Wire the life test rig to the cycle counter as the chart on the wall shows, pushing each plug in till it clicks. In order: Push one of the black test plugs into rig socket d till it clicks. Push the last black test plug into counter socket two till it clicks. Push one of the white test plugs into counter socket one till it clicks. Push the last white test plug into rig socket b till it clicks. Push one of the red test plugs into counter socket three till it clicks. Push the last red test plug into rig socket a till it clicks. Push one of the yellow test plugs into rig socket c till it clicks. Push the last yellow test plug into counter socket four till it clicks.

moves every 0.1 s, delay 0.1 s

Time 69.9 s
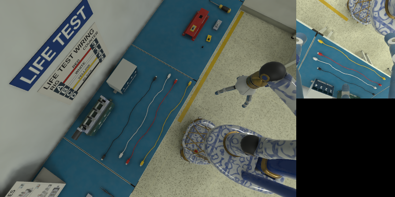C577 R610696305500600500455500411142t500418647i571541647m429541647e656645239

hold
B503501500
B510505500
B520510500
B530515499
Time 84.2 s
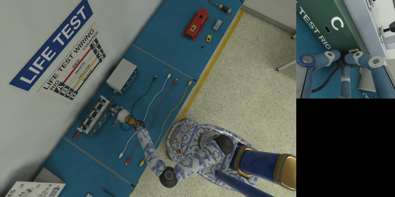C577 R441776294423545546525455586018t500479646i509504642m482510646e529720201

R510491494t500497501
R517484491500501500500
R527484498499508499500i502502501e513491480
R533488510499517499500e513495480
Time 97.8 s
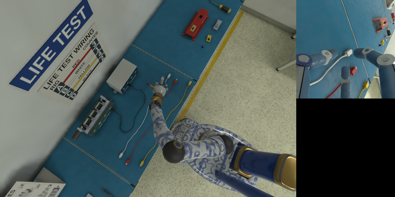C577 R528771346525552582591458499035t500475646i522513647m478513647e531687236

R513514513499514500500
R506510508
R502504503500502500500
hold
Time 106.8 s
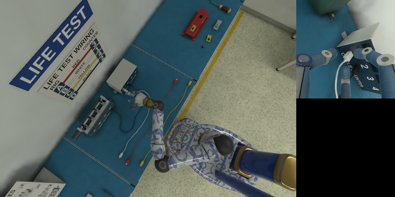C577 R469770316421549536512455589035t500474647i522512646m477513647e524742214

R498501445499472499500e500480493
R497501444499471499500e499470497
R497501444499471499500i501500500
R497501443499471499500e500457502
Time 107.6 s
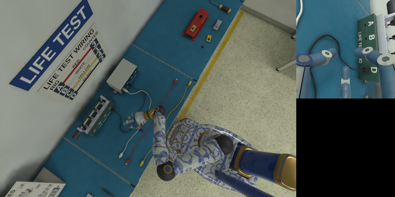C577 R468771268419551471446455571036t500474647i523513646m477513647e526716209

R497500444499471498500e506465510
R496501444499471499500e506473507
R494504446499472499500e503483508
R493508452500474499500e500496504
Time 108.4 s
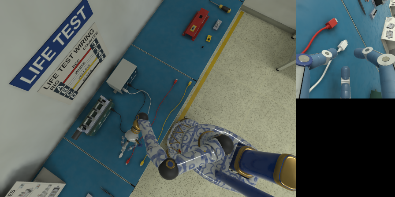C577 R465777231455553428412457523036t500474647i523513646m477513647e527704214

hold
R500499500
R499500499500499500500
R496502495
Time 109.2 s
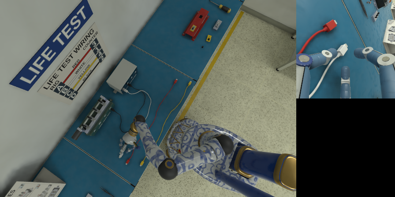C577 R462779226457553427412458521036t500474647i523513646m477513647e527706213

R492510487
R494508491
R496506494
R498503497
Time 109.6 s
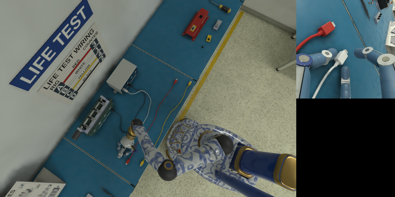C577 R459783221458553426412458520036t500474647i523513646m477513647e527709211

hold
hold
R500501500t500505500i495498500m505497500
R500502500t500511500i491495500m509494500
R500502500t500512500i490494500m510494500
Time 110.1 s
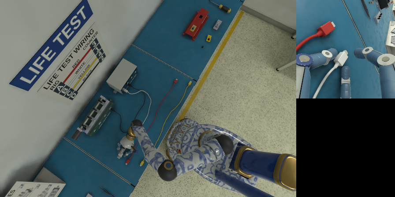C577 R458784220458553427412457520034t500476647i522512646m479513647e527710211

R500502500t500503499i496498499m504497499
Rt500508496i489494494m511493494
R500501500t500513492i484491489m518489488
Rt500515492i484491490m518488488
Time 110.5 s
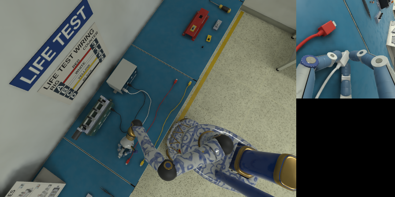C577 R458785220458553427412457520015t500484646i512507645m486509646e527710211

Ri491495495m515486490
Rt500512495i495497498m512487492
Rt500509496i499499500m509488494
R500499500
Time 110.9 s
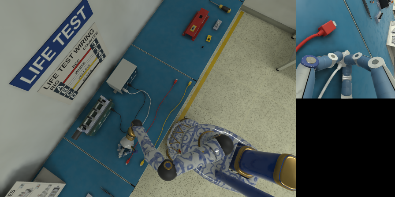C577 R458785220458553427412457520007t500486645i504503641m489510646e527710211

R500497500m510487493
R499490501500502500500i498499499m509487493
R498482504500506500500
R497479509500512501500e509482490
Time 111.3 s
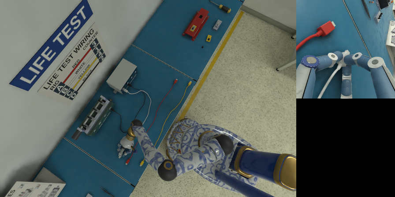C577 R458783221457553427412457521007t500486646i504503641m488510646e527709211

R495480514500519501500t500510495m509486492e511481487
R493486519500524501500e512482486
R492493522500527501500t500511494i497498498m511485491e512485486
R492497524500528501500t500513494i495497497m513483490e512488486
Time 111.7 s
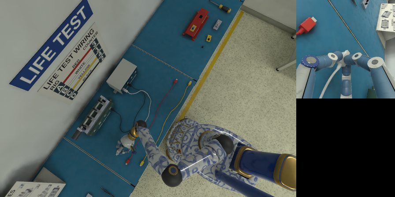C577 R456775226440552440420457542007t500485646i504503641m488509646e531701207

R491497524500529501500t500515492i494496495m514482488e513490483
R491497524501529501500i494497496e514492481
R491496524501529501500i496497497e515494480
R492497524501529501500
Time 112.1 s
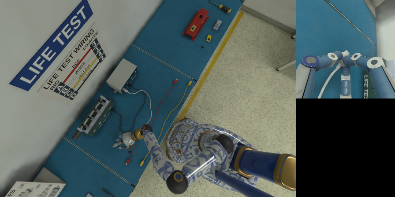C577 R451774237420551468444456570006t500485646i502501640m487508646e536697201

R491497523501529501500
R490497523501530501500
R490497523501530502500
R490497524501529502500i497498499m515482488e508516478
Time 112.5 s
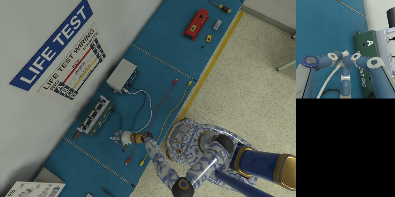C577 R447773248413550502476455586006t500485646i502501640m487508646e542696194

R488499523500529501500e505526478
R478507523500527501500e495536487
R469514523501523501500e486538500
R470512519501514501500e483528510
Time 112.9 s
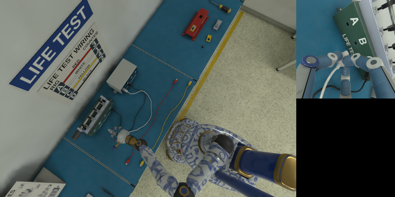C577 R441773259420549535513456589006t500485646i502501640m487507646e542705187

R478505514501506501500i498499499m515481487e486517512
R489500507
R495500502
hold
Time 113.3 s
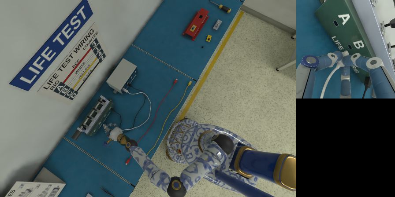C577 R431775265425548546524455586006t500485646i502501640m487507646e537712192

hold
R500500500t499515492i499500499m514481487
hold
hold
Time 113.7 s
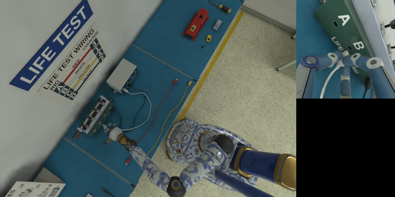C577 R431776265425547546524455586006t500485646i502501640m486507646e537712192

R500501500t499515492i500500501
hold
hold
hold
R497499502500500498500
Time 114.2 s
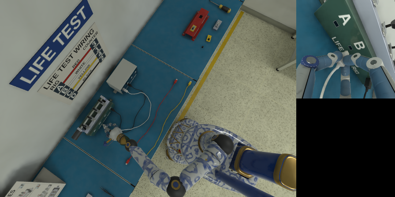C577 R431776265425547546524455586006t500485646i503501641m487507646e536713192

R493498504499500497500
R492497505
R494498503500500499500
R496499502e498503502
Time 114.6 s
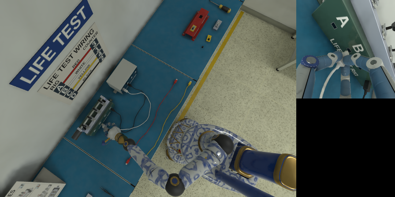C577 R429775266426550545523455586006t500485646i503501641m487507646e535709196

R496500502
R496500503
R497500503t499515492m515482488
R497500502t499515492
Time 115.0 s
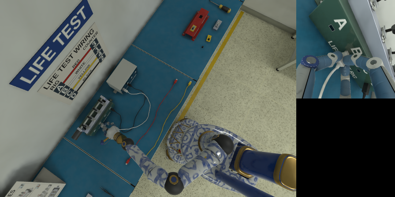C577 R427775267426550546523454586006t500485646i503501641m486507646e534710197

Rt499515492i501499500
Rt499515492
Rt499515492m515483488
R498500502t499515492
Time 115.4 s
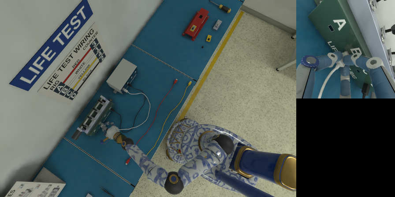C577 R427775267426550546523454586006t500485646i503501641m486507646e533710197

R496500503t498515492
R495501504t498515492
R494501505t498515492
R494501505t498515492
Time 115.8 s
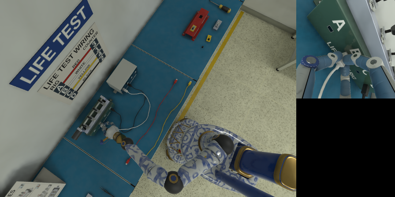C577 R426775267426550546523455586007t500485646i503501641m486507646e533710198

R494501505t498515492i500501500
R494501505t498515492
Rt498515492i498500498m515484489
R496500503t499515493i493497495m516486489
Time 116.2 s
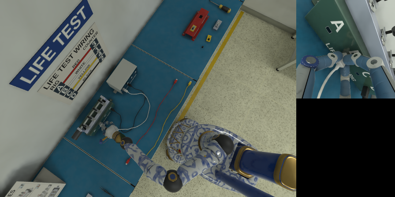C577 R425776268426550546523455586007t500485645i504501641m486507645e532709200

Rt499515492
Rt498515493i499499500m516484489
Rt499511494m513489492
R497501503t500504498i499500500m504496498
Rt500499500i501500500m499500500
R498501502t500499500i501501500m499500500
Rt500498500i502501500m499500500
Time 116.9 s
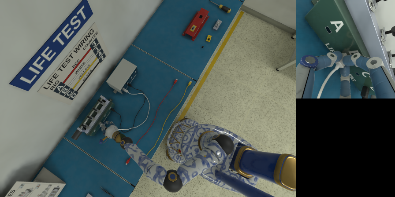C577 R425775268426550546522455586008t500484646i502501640m485508646e532710200

R501500500t500498500i503502500m499501500
Rt500494500i508505502m495503500
R502500499t500491500i513508504m493505500
R504498498t500494500i513508505m495504500
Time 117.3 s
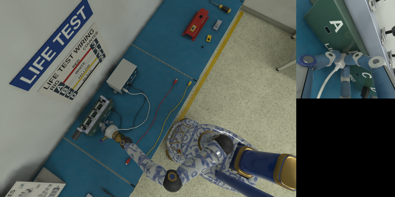C577 R425776269426550546523455586015t500481646i506503640m483509646e532710199

R510491494t500497501i511506504
R518485492500501500500i507504503
R532484499500506500500m500500501
R545487510500512500500
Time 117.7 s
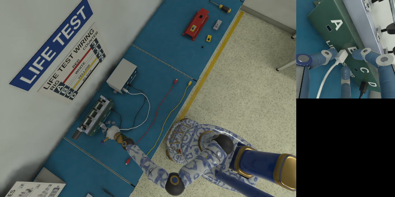C577 R429773267426550546523455586034t500474647i520511646m478513646e535707195

R553492523500517500500
R556497531500520500500i501501500
R557501535500522500500
R557501535500523500500
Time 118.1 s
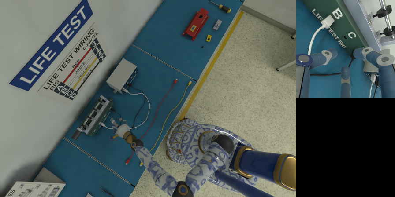C577 R450769275437550559540456580035t500474647i522513646m478513647e542703188

R557500535500523499500
R557501536500523499500e500483510
R558501537499523499500
R557500536500522500500
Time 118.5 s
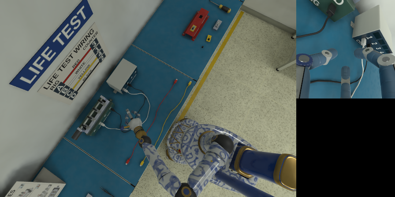C577 R474770290458550575563456564036t500474647i522513646m478513647e544699188

R557501536500522500500
R556501536500523499500
R557501536499523499500
R557501536499522500500
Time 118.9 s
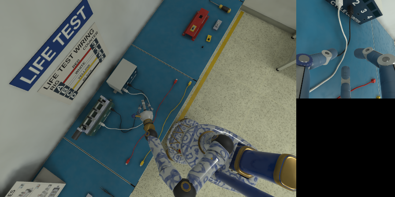C577 R497770305482551584580457543036t500474647i522513646m478513647e542693195

R556501536500522500500
R556501536500522500500
R556501536499522500500
R556501536499522500500
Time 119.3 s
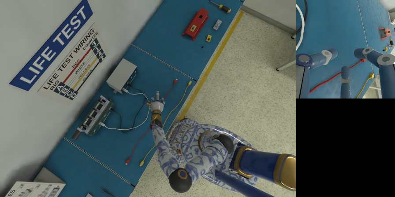C577 R521771321509552585589458517036t500474647i522513646m478513647e537689207

R550504535499521499500
R544509533499520499500
R530513526499516500500e491502546
R516514517500512500500e495502538
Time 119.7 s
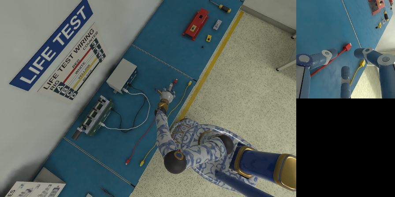C577 R543773336534553578590457490036t500474647i522513646m478513647e532687226

R505509508500506500500
R501504503
hold
hold
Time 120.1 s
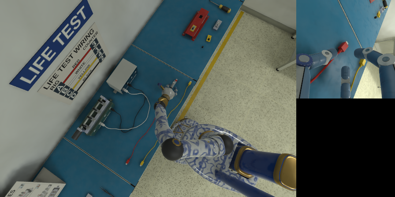C577 R547777340542553574588457480036t500474647i522513646m478513647e530688236

hold
hold
R500499500
hold
R500499500
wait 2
R503502505
R506505511
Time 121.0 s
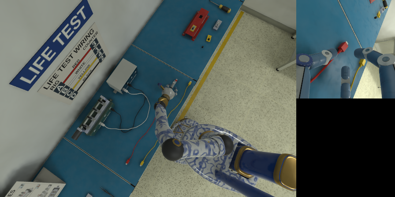C577 R547777340542553574588457481036t500474647i522513646m478513647e530688236

R509509516500501500500
R510510517
R510511515
R508510512
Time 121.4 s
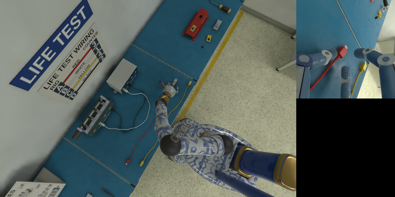C577 R550780346543553573588457480036t500474647i522513646m478513647e528692241

R506508509
R504505506
R502503503
hold
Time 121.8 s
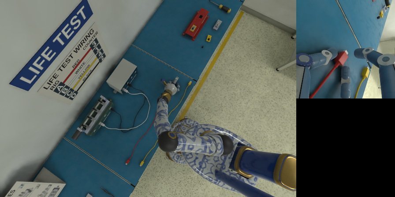C577 R553783350543553573588457480035t500475647i522513646m478513647e526696245

hold
R501501500t500505500i496497500m505497499
R501502500t500510500i491494500m510494499
R501502500t500511500i490494500m511494500
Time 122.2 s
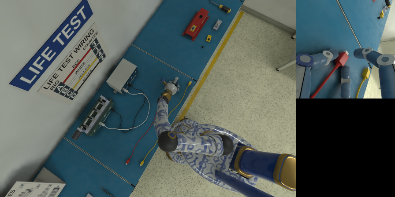C577 R553784350542553574588457480030t500478646i521512647m480512647e526696245

R500502500t500502499i497498499m503498499
Rt500507496i491495494m510494494
R500501500t500513493i485492490m516489489
Rt500515493i484491490m517488489
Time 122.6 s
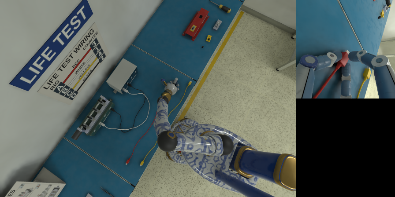C577 R553784351543553574588457480012t500484645i510506643m488509645e526697245

Ri490494494m514486490
Ri493496496
Rt500509496i499500501m508488494
R500499500
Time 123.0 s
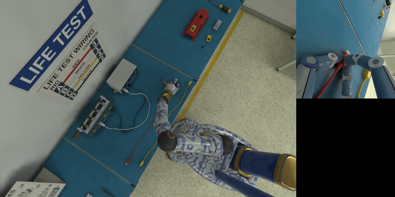C577 R553785351543553574588457480007t500486645i504503640m489510645e526697245

R500497500m508487494
R499490500500498500500
R496483499500495500500
R487479498501488501500i499499499m508487493
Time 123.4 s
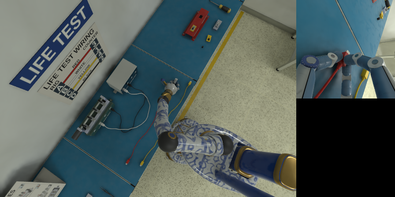C577 R552782350541553574588457482007t500485646i504503641m488509645e526696244

R478480497501482500500
R469486495501477500500t500511495i497498498m509485492
R464494494501474500500t500512494m510485492
R460497493501472500500i496498497m511484491e488569447
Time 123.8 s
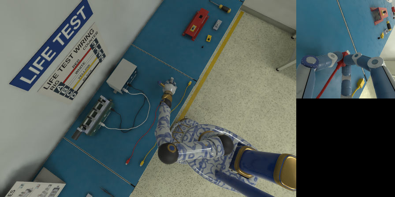C577 R542775349519552583590458506007t500485646i504502641m488509645e526697232

R460496493502472500500t500514492i495497496m513483489e494571459
R460496495502472501500t500515492e498565472
R460497495502472501500i496498498
R459497495501471501500m513483489
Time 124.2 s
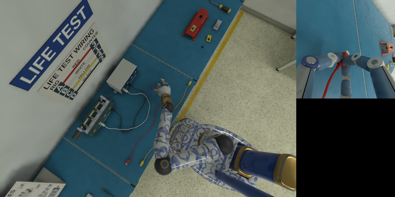C577 R524774346486551585582457539006t500485646i503502639m488508645e523723215

R460497495501471501500
R460497496502471501500
R460497496502471501500
R460498496501471501500i498499498m513482488
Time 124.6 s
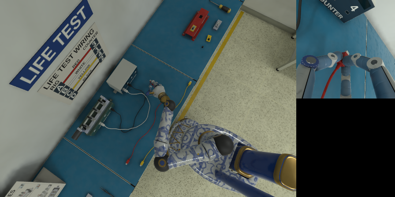C577 R506772342454549574560456567006t500485646i502501640m487508646e523738215

R460500499501472501500
R460508508501474501500e494504542
R461515517500478501500e494498547
R469511518500486501500e496495536
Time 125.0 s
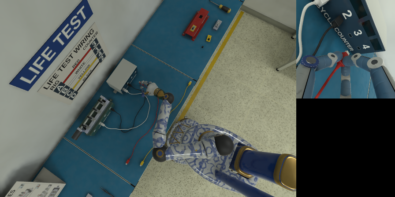C577 R488774342430548552531455584006t500485646i502501639m487508645e521743227

R478504514i499499500m513482489e498496521
R489500508e500500511
Re500500503
hold
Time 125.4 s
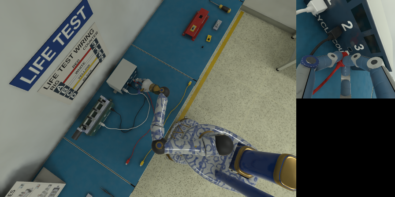C577 R480775347425548546524455586006t500485646i502501639m487507646e520741237

Rt499515492m513481488
Rt499515492i500499500
hold
R500501501
R501501501
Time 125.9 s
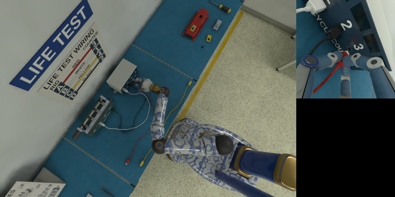C577 R480776347425548546524455586006t500485646i502501640m487507646e520741238

hold
Rt499515492i501500500m513482488
hold
hold
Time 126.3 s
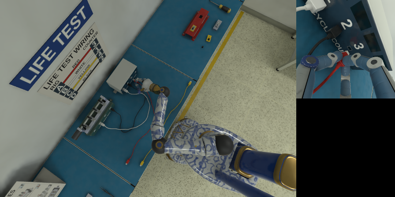C577 R480776347425548546524455586006t500485646i503501640m487507646e520741238

R496499502500498497500i495498497m514484489
R493499504499497495500
R494499505499498496500t499515492i498500499m513482488
R495499504
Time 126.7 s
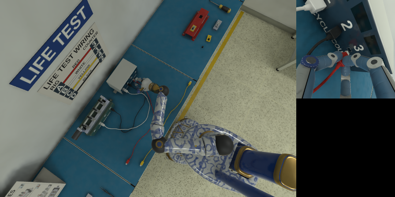C577 R479776348426551544521455587006t500485646i502501639m487507646e520741239

R496499503
R496500502
R496500502
R496500502
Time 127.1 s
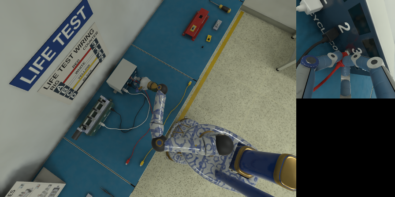C577 R477776349427552544520454587006t500485646i502501639m487507645e520740241

R496500502
R497501502
Rt499515492i499499500m514484489
hold
